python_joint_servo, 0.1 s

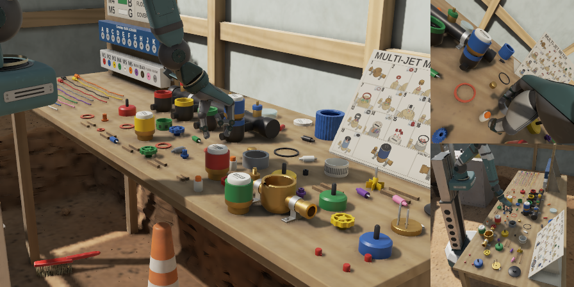R joints 30 41 124 -21 0, 494 -237 80, 0 0 -100, 86 -51 0, 24, tips 15 20 124, 15 73 126, 6 43 74. Torso joints 724. Base. Camera -555 -1088 504, 73 60 -32, 63 -77 1
arm.servo_j([0.531, 0.714, 2.157, -0.373, 0.002])
arm.gripper.move(0.024)
arm.move_thumb(0.015, 0.020, 0.124)
arm.move_index(0.015, 0.073, 0.126)
arm.move_middle(0.006, 0.043, 0.074)
torso.move(0.724)
base.move(0.000, 0.000, 0.000)

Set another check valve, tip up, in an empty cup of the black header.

arm.servo_j([0.533, 0.744, 2.146, -0.393, 0.000])
arm.gripper.move(0.012)
arm.move_thumb(0.015, 0.028, 0.124)
arm.move_index(0.015, 0.065, 0.126)
